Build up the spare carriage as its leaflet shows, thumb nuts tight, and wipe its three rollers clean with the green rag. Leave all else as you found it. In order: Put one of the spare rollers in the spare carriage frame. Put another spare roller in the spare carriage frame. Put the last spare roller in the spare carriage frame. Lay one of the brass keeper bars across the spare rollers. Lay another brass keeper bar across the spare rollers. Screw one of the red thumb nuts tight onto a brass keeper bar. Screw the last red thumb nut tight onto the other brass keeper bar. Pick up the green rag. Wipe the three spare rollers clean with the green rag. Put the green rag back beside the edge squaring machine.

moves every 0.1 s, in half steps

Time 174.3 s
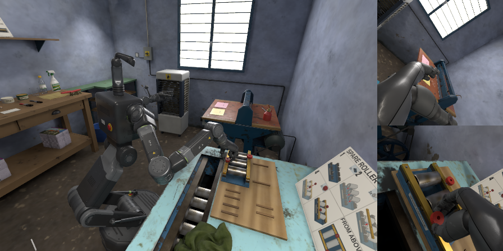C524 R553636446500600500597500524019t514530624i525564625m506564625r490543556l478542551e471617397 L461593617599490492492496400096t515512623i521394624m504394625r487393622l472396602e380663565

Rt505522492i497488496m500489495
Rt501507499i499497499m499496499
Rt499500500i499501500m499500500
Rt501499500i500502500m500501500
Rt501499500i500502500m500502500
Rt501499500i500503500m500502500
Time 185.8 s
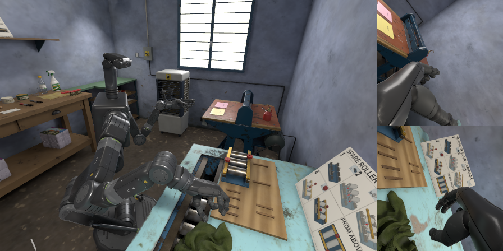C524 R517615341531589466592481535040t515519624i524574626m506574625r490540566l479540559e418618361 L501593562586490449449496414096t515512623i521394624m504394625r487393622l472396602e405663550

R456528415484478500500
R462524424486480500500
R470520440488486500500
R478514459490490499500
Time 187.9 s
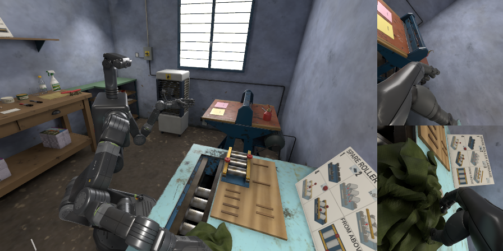C524 R508651322538584461585486551040t515519624i524574626m506574625r490540566l479540559e410632368 L501593562586490449449496414096t515512623i521394624m504394625r487393622l472396602e405663550

R500514502
hold
hold
Rt500505500i500494500m500495500
hold
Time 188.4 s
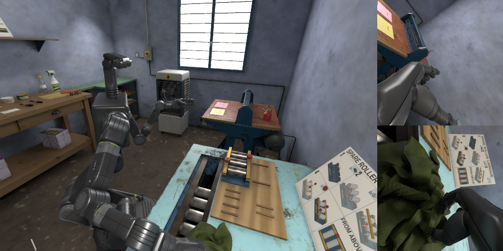C524 R508652322538584461585486551035t515521624i524571626m506572625r490540566l479540559e410632369 L501593562586490449449496414096t515512623i521394624m504394625r487393622l472396602e405663550

Ri500494500m500495500
Rt500504500i500494500m500495500
Rt500504500i500494500m500495500
Rt500504500i500494500m500495500
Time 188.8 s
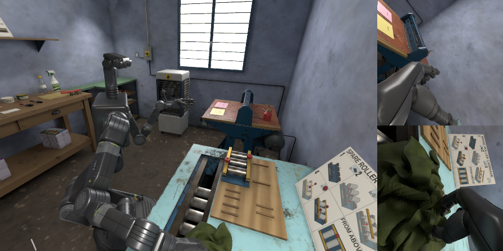C524 R508652322538584461585486551023t515526624i524563626m506565625r490540566l479540559e410632369 L501593562586490449449496414096t515512623i521394624m504394625r487393622l472396602e405663550

Rt500504500i500494500m500495500
Rt500505500i500494500m500495500
Rt500505500i500493499m500495500
Rt500505500i500493499m500495500
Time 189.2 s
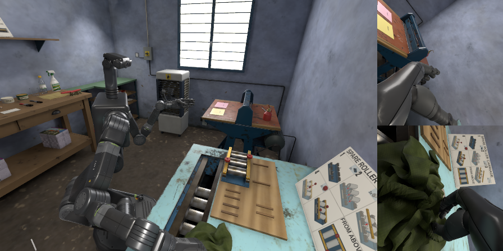C524 R508652322538584461585486551011t515531624i524556625m506559625r490540566l479540559e410632369 L501593562586490449449496414096t515512623i521394624m504394625r487393622l472396602e405663550

Rt500505500i500494500m500495500
Rt500505500i500495500m500495500
Rt500505500i500494499m500495500
Rt500506500i500494499m500495500
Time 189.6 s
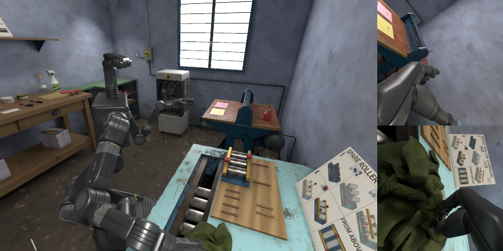C524 R508652322538584461585486551000t515537625i524550625m506553625r490540566l479540559e410632369 L501593562586490449449496414096t515512623i521394624m504394625r487393622l472396602e405663550

Rt500506500m500495500
Rt501506500m500495500
Rt501508499
Rt501509499
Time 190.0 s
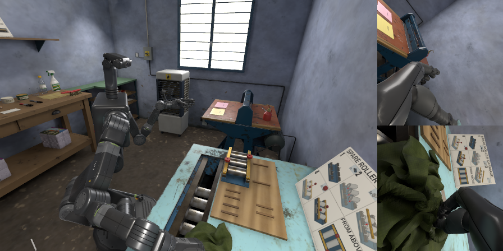C524 R508652322538584461585486551000t514538626i525549625m506549626r490540566l479540559e410632369 L501593562586490449449496414096t515512623i521394624m504394625r487393622l472396602e405663550

Rt502509497i498496498m500497498
Rt503517494i497493497m499492496r500500498l500500498
Rt504527490i495489495m498488493r500500497
Rt504529489i495489495l500500497
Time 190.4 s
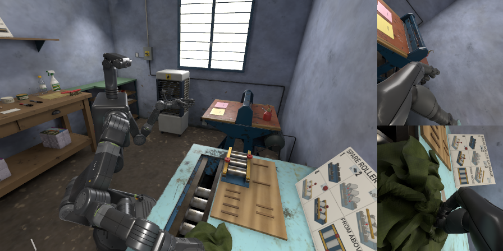C524 R508652322538584461585486551000t513538626i524548625m507547625r490540564l479540558e410632369 L501593562586490449449496414096t515512623i521394624m504394625r487393622l472396602e405663550

Rm498490494r500500497
Rr500500497l501500498
Ri499486494r500500497l501501498
Rr500500497l500501498
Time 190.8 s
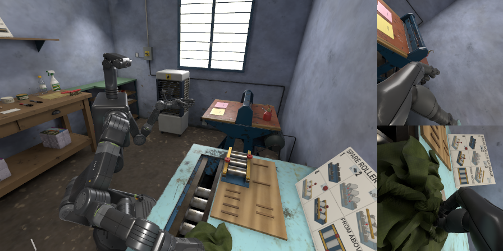C524 R508652322538584461585486551000t514540626i526548625m507546625r490540560l479540555e410632369 L501593562586490449449496414096t515512623i521394624m504394625r487393622l472396602e405663550

Rl500500498
Ri493490495r500501497l500500498
Rl500501498
Ri494489495l500501498e516516512
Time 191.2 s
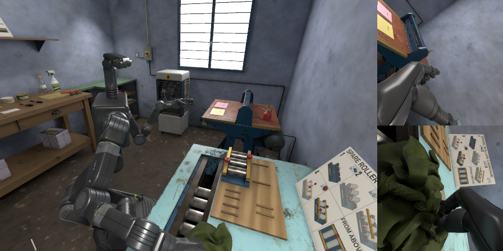C524 R508652322538584461585486551000t513541626i523550625m507548625r491541557l479541552e410632369 L501593562586490449449496414096t515512623i521394624m504394625r487393622l472396602e405663550

Ri496487495r499501499e532534524
Rl500501499e542538529
Rr499501499e546536530
Ri499486494r500502499e549530532
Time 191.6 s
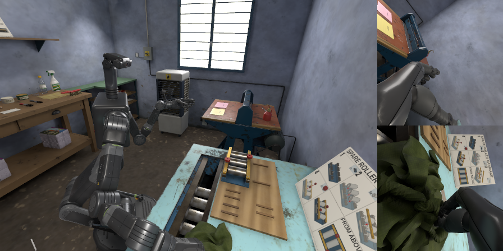C524 R508652322538584461585485551000t512540626i521550626m507547625r490542556l478542551e417640374 L501593562586490449449496414096t515512623i521394624m504394625r487393622l472396602e405663550

Re551528531
Re553522531
Ri493490495e555518531
Re555514531
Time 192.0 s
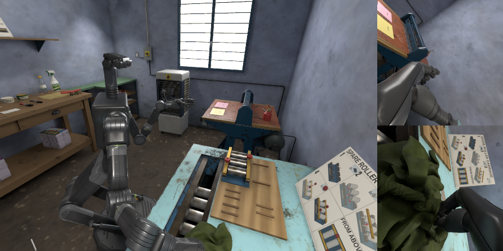C524 R508652322538584461585485551000t513541626i525549625m507547625r490543556l478542551e428645381 L501593562586490449449496414096t515512623i521394624m504394625r487393622l472396602e405663550

R500488502i494489495e547506520
R500466502i496487495e529492502
R500436502e516478484
R500408502e514466470
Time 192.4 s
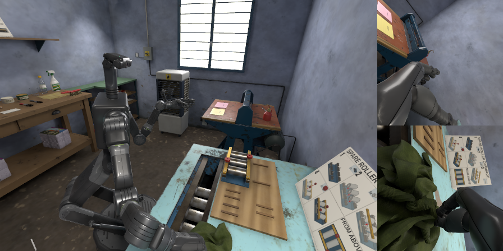C524 R508643322538584461585486551000t512540626i522550626m507548625r490543556l478542551e435644382 L501593562586490449449496414096t515512623i521394624m504394625r487393622l472396602e405663550

R501392504e517454463
R501384504i498486494e519446459
R503382506e521440461
R506380513
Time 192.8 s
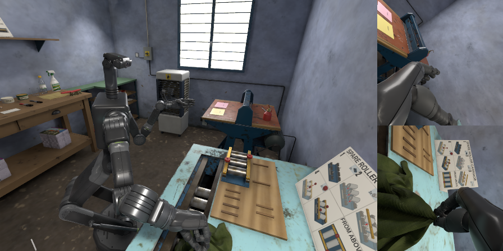C524 R508620322538584461585486551000t514541626i527548625m507547625r490543556l478542551e439633374 L501593562586490449449496414096t515512623i521394624m504394625r487393622l472396602e405663550

R512386527i493489495
R520394546502502500500
R529408563506504501500
R537426580510508503500
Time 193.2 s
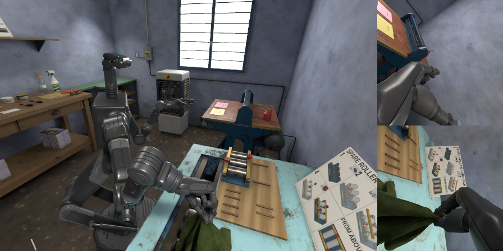C524 R513599332536585462586485549000t513541626i524549625m507548625r490543556l478542551e443622369 L501594562586490449449496414096t515512623i521394624m504394625r487393622l472396602e405663550

R543446593514510502500
R546466603514512500500
R548480604514512500500
R551488606514510500500
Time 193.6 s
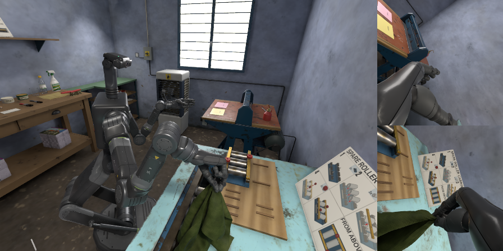C524 R522593353532589468590482540000t513541626i524549625m507548625r490543556l478542551e447618369 L501594562586490449449496414096t515512623i521394624m504394625r487393622l472396602e405663550

R549490606512510500500
R549490606512510500500
R549490606514510500500
R551490608514508500500
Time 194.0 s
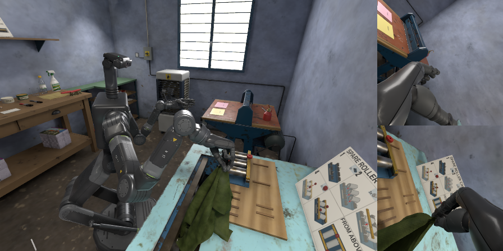C524 R532592373529592472593480532000t513541625i524549625m507548625r490543556l478542551e451613368 L501594562586490449449496414096t515512623i521394624m504394625r487393622l472396602e405663550

R549490606514508500500
R549490606514510500500
R548492604514510500500e554468525
R548492604514510500500e576496552
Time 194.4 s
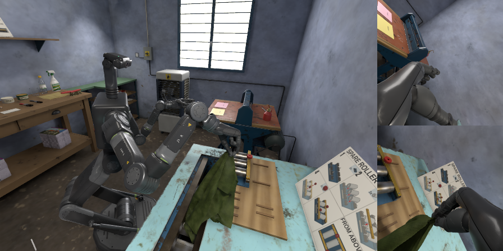C524 R542591394526594479595479523000t513541626i524549625m507548625r490543556l478542551e458603370 L501594562586490449449496414096t515512623i521394624m504394625r487393622l472396602e405663550

R551492606514508500500
R551490608512510500500
R549490608512510500500
R547488607512510500500
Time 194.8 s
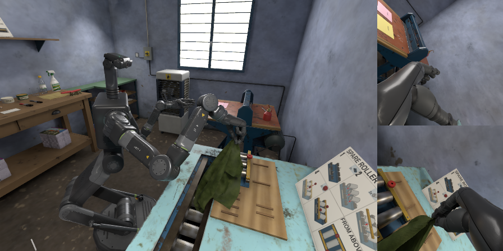C524 R554590419524596487597478513000t513541626i524549625m507548625r490543556l478542551e476605386 L502594562586490449449496414096t515512623i521394624m504394625r487393622l472396602e406663550

R544490605512510500500
R547490607512510500500
R546490605512510500500
R546490605512510500500
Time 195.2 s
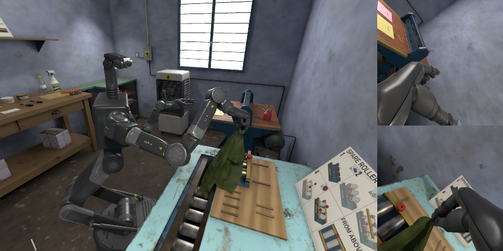C524 R564588442522597494598479504000t513541626i524549625m507548625r490543556l478542551e488602404 L502594562586490449449496414096t515512623i521394624m504394625r487393622l472396602e406663550

R545492607512510500500
R544492605512510500500
R544504601512510500500
R541526595512510500500
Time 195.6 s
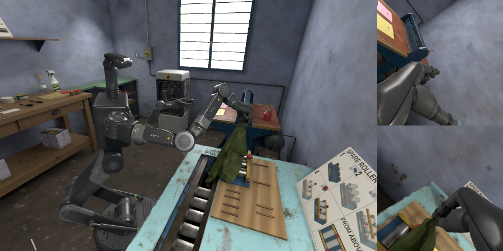C524 R574589463520598501598480495000t513541626i524549625m507548625r490543556l478542551e494597424 L502594562586490449449496414096t515512623i521394624m504394625r487393622l472396602e406663550

R531556577510508499500
R519586548
R509608525
R503612510
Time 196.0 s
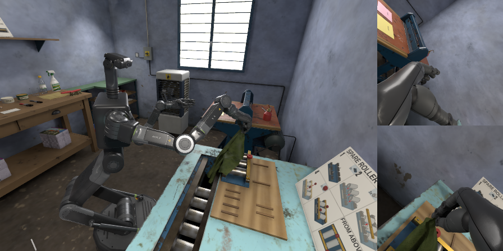C524 R578608473520598503598480492000t513541626i524549625m507548625r490543556l478542551e493606430 L502594562586490449449496414096t515512623i521394624m504394625r487393622l472396602e405663550

R501610506
R499606504
R499592504
R499568504
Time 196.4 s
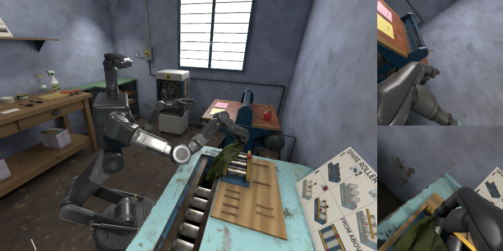C524 R579627474520598504598480492000t513541626i524549625m507548625r490543556l478542551e489618428 L502594562586490449449496414096t515512623i521394624m504394625r487393622l472396602e405663550

R498538502
R496516501
hold
R498498500
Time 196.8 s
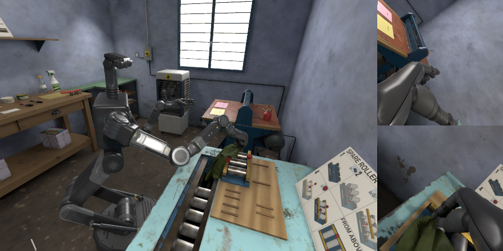C524 R579633474521598504598480492000t513541626i524549625m507548625r490543556l478542551e488621428 L502594562586490449449496414096t515512623i521394624m504394625r487393622l472396602e405663550

hold
hold
R501478490
R505456479
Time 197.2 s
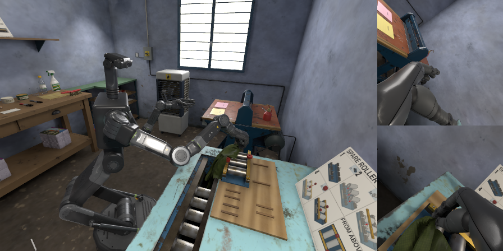C524 R579631473521598504598480492000t513541626i524549625m507548625r490543556l478542551e488620428 L502594562586490449449496414096t515512623i521394624m504394625r487393622l472396602e405663550

R509432464
R512416456
R514406452
R513402450
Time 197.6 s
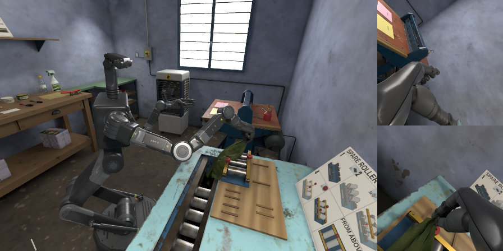C524 R582614463521598504598480492000t513541626i524549625m507548625r490543556l478542551e491612425 L502594562586490449449496414096t515512623i521394624m504394625r487393622l472396602e405663550

R511402450
R509402450
R503402449
R495402450
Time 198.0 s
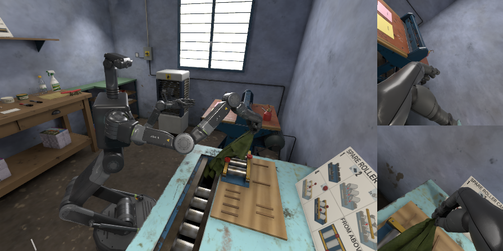C524 R584594453520598504598480492000t513541626i524549625m507548625r490543556l478542551e494600424 L502594562586490449449496414096t515512623i521394624m504394625r487393622l472396602e405663550

R485402450
R475406451
R469410452
R466418458e497452476
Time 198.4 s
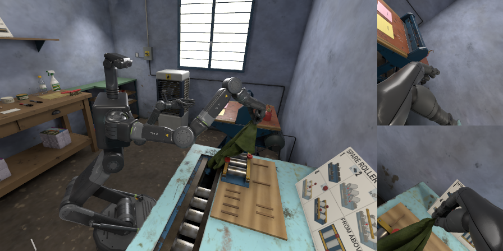C524 R580577443521598504598480492000t513541626i524549625m507548625r490543556l478542551e494589420 L502594562586490449449496414096t515512623i521394624m504394625r487393622l472396602e405663550

R469436468
R475454477
R486476490
hold
